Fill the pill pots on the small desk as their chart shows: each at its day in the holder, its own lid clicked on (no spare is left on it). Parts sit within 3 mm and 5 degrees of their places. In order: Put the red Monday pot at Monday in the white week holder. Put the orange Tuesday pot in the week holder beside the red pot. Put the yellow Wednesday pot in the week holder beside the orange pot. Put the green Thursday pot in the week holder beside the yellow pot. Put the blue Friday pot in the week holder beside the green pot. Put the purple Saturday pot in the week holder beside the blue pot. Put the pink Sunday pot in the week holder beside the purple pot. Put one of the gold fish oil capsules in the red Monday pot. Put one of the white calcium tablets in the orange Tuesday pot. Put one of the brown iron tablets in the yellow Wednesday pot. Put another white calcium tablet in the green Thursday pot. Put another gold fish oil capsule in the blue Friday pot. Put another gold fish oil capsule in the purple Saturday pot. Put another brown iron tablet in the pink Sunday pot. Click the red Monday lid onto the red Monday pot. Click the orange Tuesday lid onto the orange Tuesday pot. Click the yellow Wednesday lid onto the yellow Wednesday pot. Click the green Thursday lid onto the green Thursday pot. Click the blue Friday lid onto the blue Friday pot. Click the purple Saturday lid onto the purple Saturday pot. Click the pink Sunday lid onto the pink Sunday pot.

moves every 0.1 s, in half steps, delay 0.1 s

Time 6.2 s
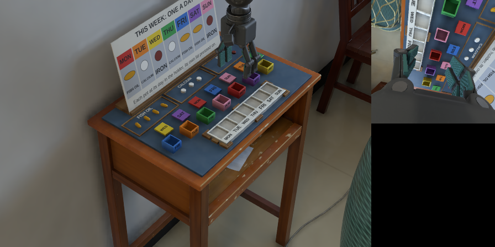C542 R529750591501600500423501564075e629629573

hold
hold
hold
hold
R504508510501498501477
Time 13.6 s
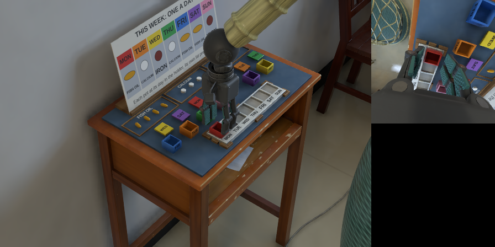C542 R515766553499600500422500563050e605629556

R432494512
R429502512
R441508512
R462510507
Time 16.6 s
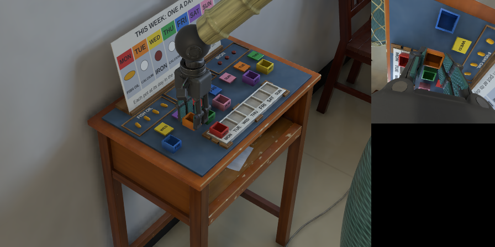C542 R502765557499600500422500563039e600632558

R581490515
R574498514
R557506511
R542508508
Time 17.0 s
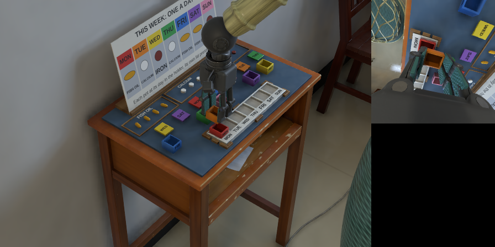C542 R519764560499600500422499563039e612628560

R525508506
R513506501
hold
R501500499
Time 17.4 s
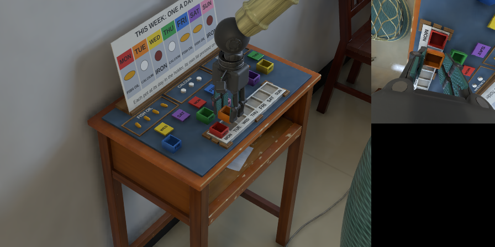C542 R523765561500600500422500563039e614627561

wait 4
R500500500
hold
hold
R500516500
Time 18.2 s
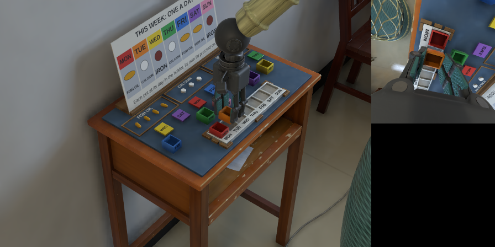C542 R524765561500600500422500563039e614627561

R500530500
R499532501
R500522500
R501514499
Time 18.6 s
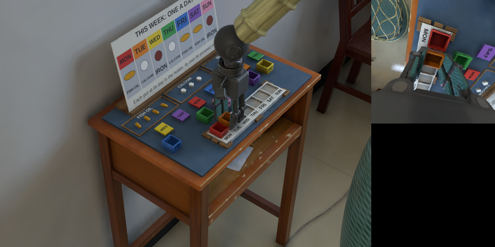C542 R524771561500600500422500563039e610629561

R500514500
hold
hold
R500500500500500500511
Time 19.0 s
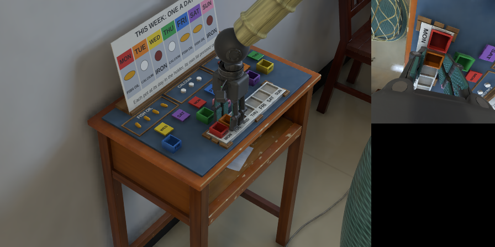C542 R524772562500600500422500563039e609629562

hold
hold
hold
R501498499
R500484500
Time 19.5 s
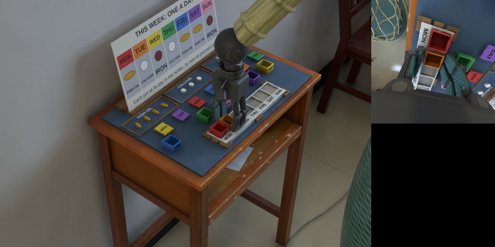C542 R524772562500600500422500563050e609629562

R501468501
R506466511
R514474528
R527484558
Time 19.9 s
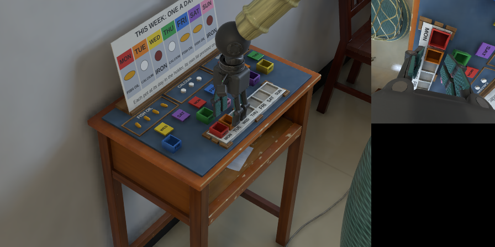C542 R525767563500600500422500563050e615628563

R537488582
R544492594
R544496594
R544500594
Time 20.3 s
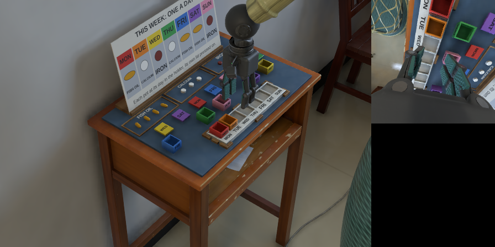C542 R533764581500600499422500563050e626629573

R544500594
R544500594
R544500594
R544500594
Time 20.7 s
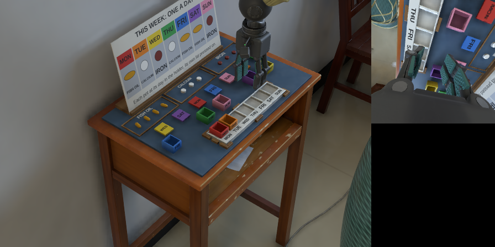C542 R543764602500600499422500563050e637633583

R544500592e545522539
R540504585e538522538
R534508571e527518530
R521508547e513512518
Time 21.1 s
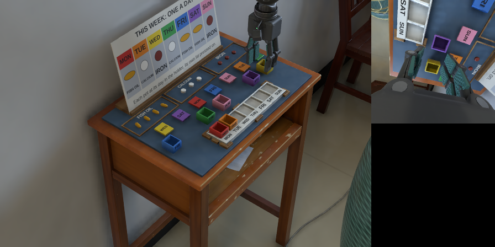C542 R551765619500600499422500563050e644637590

R509508523
R503504508
hold
hold
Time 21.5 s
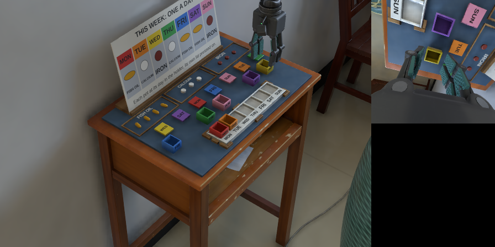C542 R554766626500600500422500563050e646639593

hold
hold
R501520499
R503538500
R501536501
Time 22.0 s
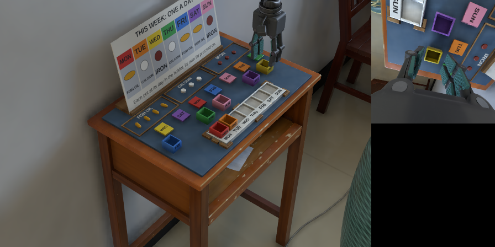C542 R554769626500600500422500563050e644640594

R501518501
R501504499
hold
R499500499500500500484
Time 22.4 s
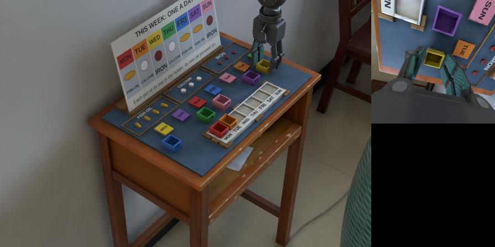C542 R555773626500600500422500563050e644640594

hold
hold
hold
R500498500500500500492
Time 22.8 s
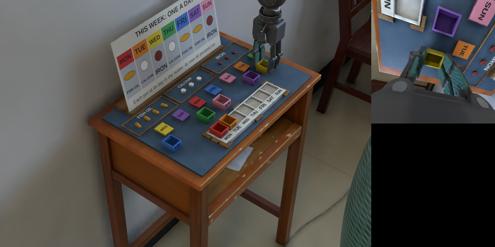C542 R555773626500600500422500563039e643640594

hold
hold
hold
R500482500
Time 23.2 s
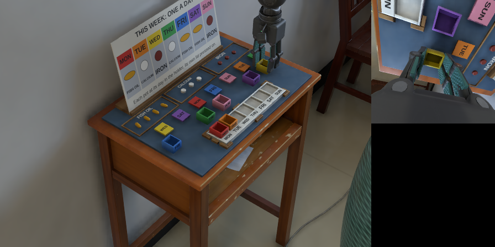C542 R555773626500600500422500563039e644640594

R499462496
R494458483
R486466466
R474476441
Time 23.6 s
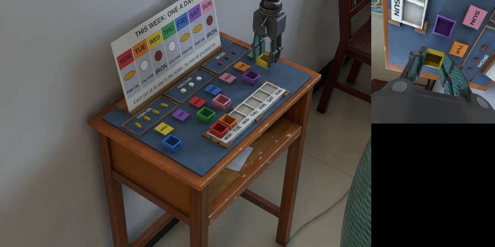C542 R553765623500600500422500563039e646637591

R464482420
R460490410
R460498407
R461500408
